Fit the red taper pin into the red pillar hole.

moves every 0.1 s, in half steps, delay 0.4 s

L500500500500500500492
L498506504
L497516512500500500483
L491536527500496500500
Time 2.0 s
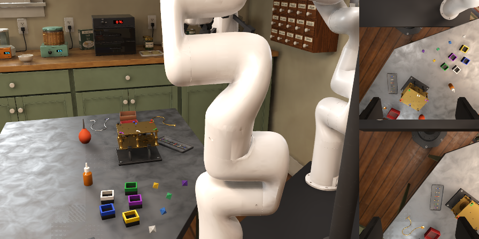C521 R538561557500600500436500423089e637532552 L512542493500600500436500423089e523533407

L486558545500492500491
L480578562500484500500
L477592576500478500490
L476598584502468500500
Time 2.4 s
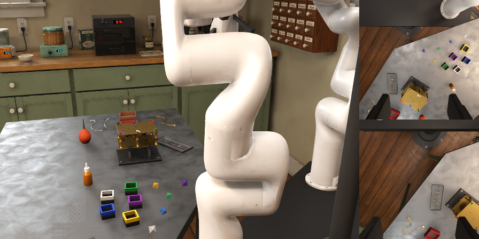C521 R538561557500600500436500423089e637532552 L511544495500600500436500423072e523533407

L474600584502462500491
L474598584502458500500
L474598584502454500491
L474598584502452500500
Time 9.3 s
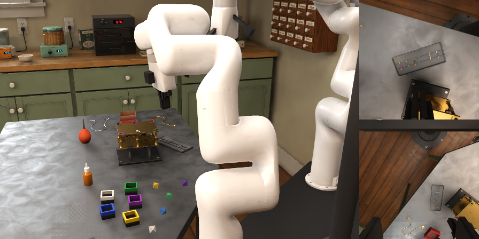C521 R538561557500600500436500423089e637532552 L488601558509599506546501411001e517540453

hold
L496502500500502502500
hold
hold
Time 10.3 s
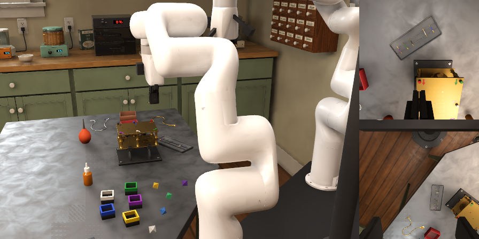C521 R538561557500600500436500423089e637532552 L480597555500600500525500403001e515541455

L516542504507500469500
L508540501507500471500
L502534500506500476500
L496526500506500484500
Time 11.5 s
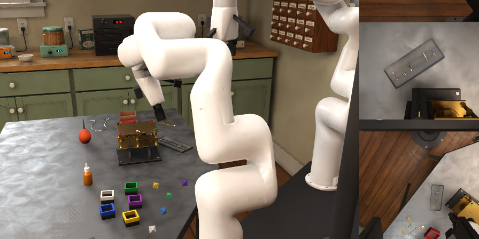C521 R538561557500600500436500423089e637532552 L485613556528596507524500403001e511542455

hold
hold
L498500500
hold
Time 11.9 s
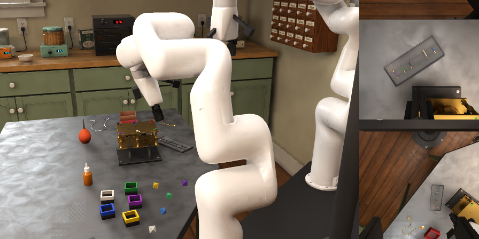C521 R538561557500600500436500423089e637532552 L484613556528596507525500403001e511542455

L496502500
L496502500
L496500500
L494500497
L494500497
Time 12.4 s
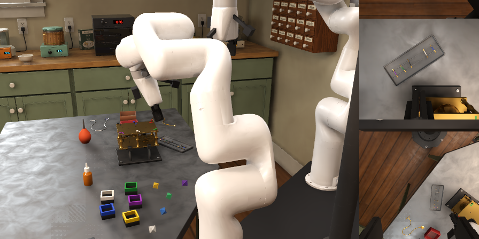C521 R538561557500600500436500423089e637532552 L483613556528596507525500403001e511542455

L492500499
L496500500
hold
hold
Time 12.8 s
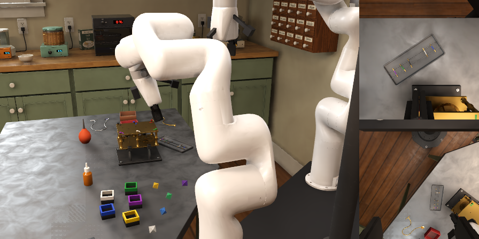C521 R538561557500600500436500423089e637532552 L483613556528596507524500403001e511542455

L500500500500500500510
L500500500500500500507
hold
hold
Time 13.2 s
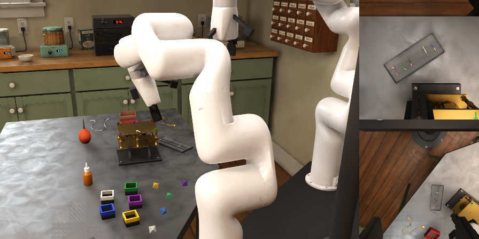C521 R538561557500600500436500423089e637532552 L482613556528596507525500403001e510542455

L506502503497500506500
L518502504496500518500
L529504507493502527500
L531502507493502531500
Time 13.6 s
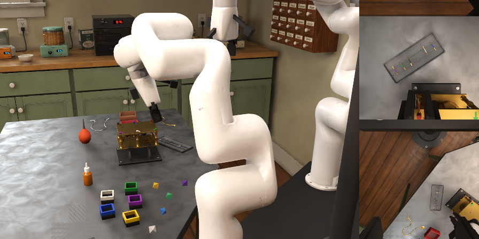C521 R538561557500600500436500423089e637532552 L482613556528596507525500403013e510542455

L522502506494500525500
L510502501496500516500
L502500500499500506500
hold
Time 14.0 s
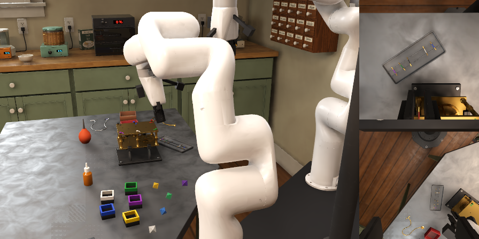C521 R538561557500600500436500423089e637532552 L485614557516599504524500403013e513541455

hold
L502500500500500500487
hold
hold
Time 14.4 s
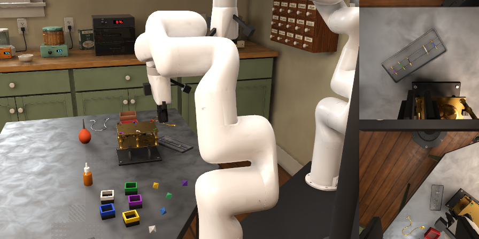C521 R538561557500600500436500423089e637532552 L487614557507600502524500403013e516541455

hold
hold
L496500500
L494500499
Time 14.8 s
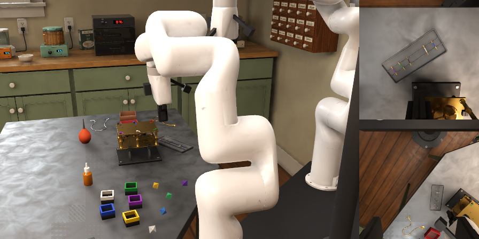C521 R538561557500600500436500423089e637532552 L487614557507600502524500403000e516541455

L492500499
L492500497
L492500497
L492500497
L490500499
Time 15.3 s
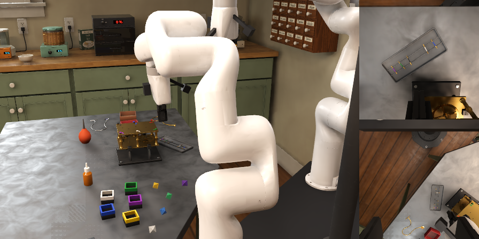C521 R538561557500600500436500423089e637532552 L487614557507600502524500403000e516541455

L490500499
hold
hold
hold
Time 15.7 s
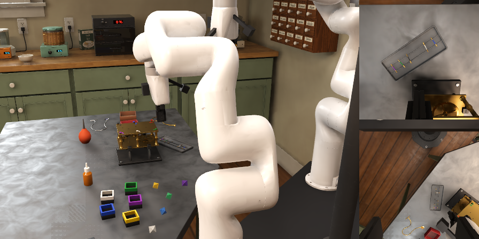C521 R538561557500600500436500423089e637532552 L486614556507600502524500403000e515541455

L496500498
L492500497
L490500497
L488500497
L488500497
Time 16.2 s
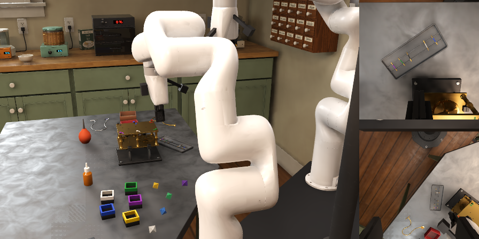C521 R538561557500600500436500423089e637532552 L485614556507600502524500403000e515541455

L488500497
L490500497
L486500497e506502505
hold
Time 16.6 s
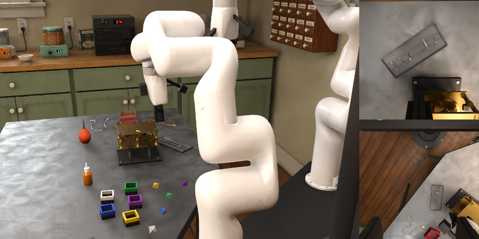C521 R538561557500600500436500423089e637532552 L484614556507600502524500403000e515541455

hold
hold
hold
L494500499
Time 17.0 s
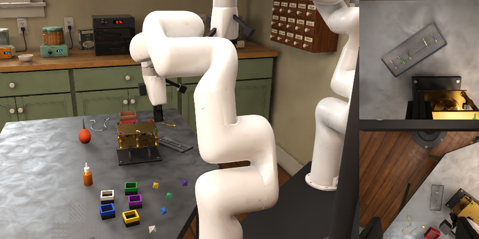C521 R538561557500600500436500423089e637532552 L483614556508600502524500403000e515541455

L498500500500498502510
L500500500500498502507
hold
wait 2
L498500500
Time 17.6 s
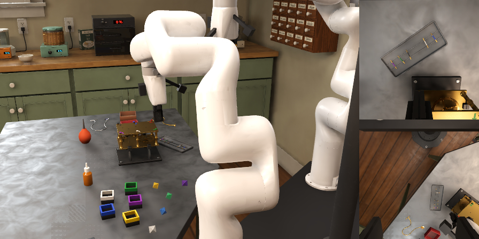C521 R538561557500600500436500423089e637532552 L483614556507600502524500403000e516541455

L494500499
hold
hold
hold
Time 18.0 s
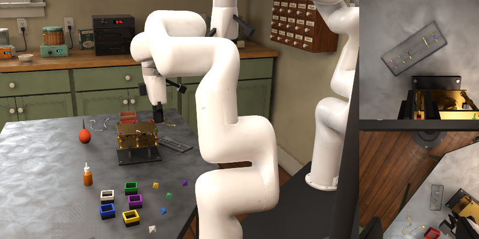C521 R538561557500600500436500423089e637532552 L483614556507600502525500403013e516541455

L500500500500500500487
hold
hold
hold
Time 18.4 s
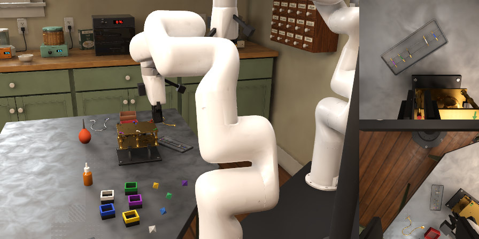C521 R538561557500600500436500423089e637532552 L482614556507600502525500403013e516541455

hold
hold
L502500500
L504500500
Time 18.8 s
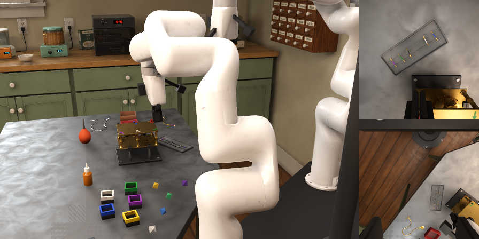C521 R538561557500600500436500423089e637532552 L482614556507600502525500403001e516541455

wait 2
L502500500
L500500500500502500510
L500500500500502500507
L498500500500500500500
hold
L500500500
L506500501
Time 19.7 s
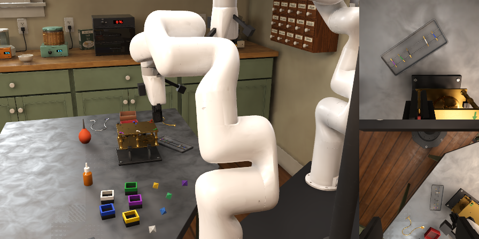C521 R538561557500600500436500423089e637532552 L483614556507600502524500403011e516541455

L512498503500500500537
L516490504
L518480504
L518456504
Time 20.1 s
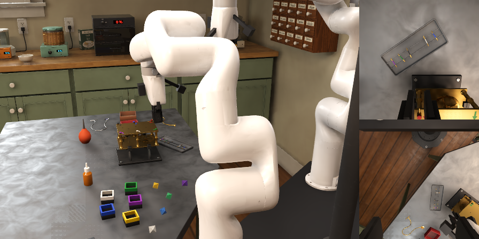C521 R538561557500600500436500423089e637532552 L483614556506600502524500403013e516541455

L520438506
L514440505
L506460501
L502486498
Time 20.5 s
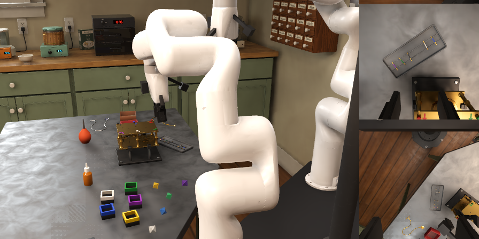C521 R538561557500600500436500423089e637532552 L485611556506600502524500403050e516541455

L500492500
hold
hold
hold
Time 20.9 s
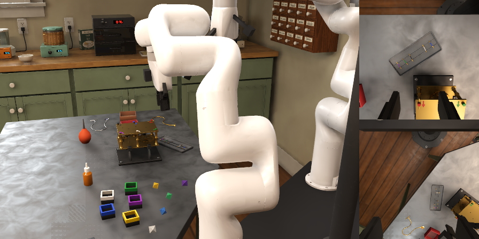C521 R538561557500600500436500423089e637532552 L488602557506600502524500403050e517541454

hold
hold
hold
hold
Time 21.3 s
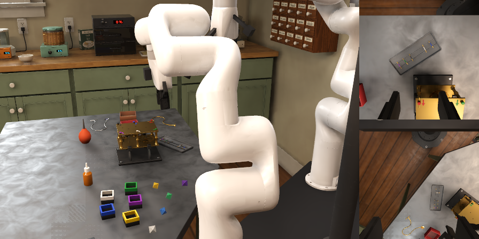C521 R538561557500600500436500423089e637532552 L488601557506600502524500403050e517541454

hold
hold
hold
hold
